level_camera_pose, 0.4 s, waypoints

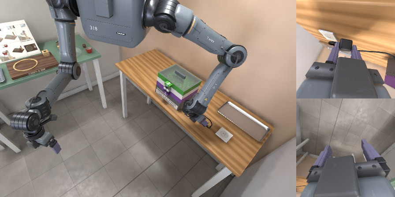R -418 717 332, 0 100 0, -96 0 28, 94. L 418 805 580, 68 73 8, -36 24 90, 39. Base. Camera 876, 5 73 69, 100 -7 0
R396679333500600500404500528094 L605701395568573508464524590039 B500500500

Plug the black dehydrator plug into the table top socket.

L611701392567572515432552552029
